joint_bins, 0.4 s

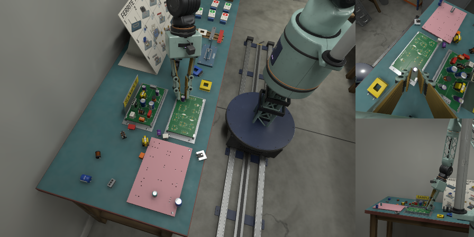R joints -32 45 123 66 24 31, 514 445 46, -17 33 -93, 89 46 0, 23. Torso joints 158. Base. Camera 418 1045 772, 9 -54 -84, -96 -28 7

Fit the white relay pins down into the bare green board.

127 119 127 111 133 133 68 128 128 128 128
